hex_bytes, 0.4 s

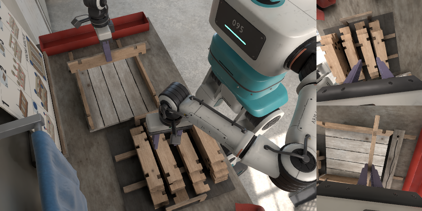R -203 779 744, 2 100 -6, -36 6 93, 11. L 28 772 353, -6 100 -1, -97 -6 -23, 55. Base. Camera 1709, 1 84 54, 100 -1 0

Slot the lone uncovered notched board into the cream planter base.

86B9A18647587F6802FFF8587EE9E489980C6BF919800800800
